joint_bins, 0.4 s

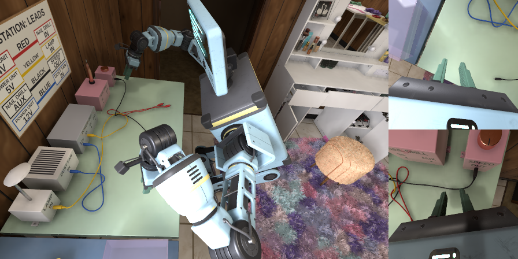R joints 148 51 -97 95 93 -76 22, 635 -274 98, 37 13 -92, 37 -93 2, 30. L joints 156 79 -85 123 102 -109 63, 421 393 142, 18 6 -98, 31 -95 0, 30. Torso joints 214. Base. Camera 349 698 729, -10 -69 -72, -99 1 14

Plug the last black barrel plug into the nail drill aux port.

123 112 136 158 139 137 111 70 127 128 127 128 127 129 128 69 129 128 128 128
